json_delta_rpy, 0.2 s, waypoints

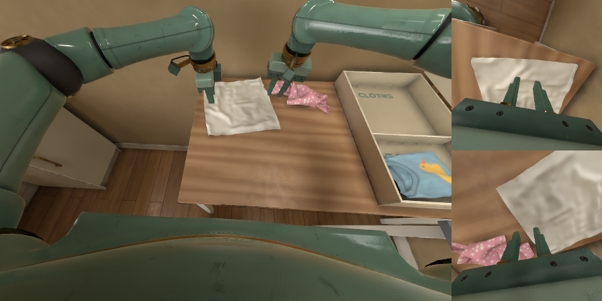R 592 -145 82, 7 8 -99, 9 99 9, 28. L 575 78 68, 8 -7 -99, 100 5 8, 28. Base. Head 3 64. Camera 168 4 459, 44 3 -90, 6 -100 0

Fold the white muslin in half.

{"right": {"position": {"x": -8.1, "y": -4.4, "z": 3.3}, "rotation": {"roll": -1.5, "pitch": -0.4, "yaw": 9.5}}, "left": {"position": {"x": -10.3, "y": 0.3, "z": 1.4}, "rotation": {"roll": 0.0, "pitch": 0.5, "yaw": 0.0}}, "base": {"forward": 0.1, "left": 0.2, "turn_left": 0.0}}
